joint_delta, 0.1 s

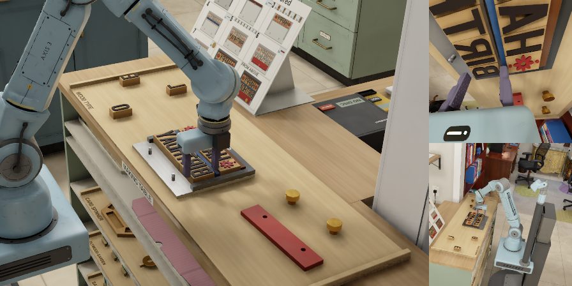R joints 4 21 -30 115 -1 55 34, 436 -199 49, -1 0 -100, 100 0 -1, 56. Torso joints 397. Camera -199 -1320 860, 43 75 -51, 88 -48 3

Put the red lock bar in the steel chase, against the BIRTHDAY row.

R507490495470474546485500
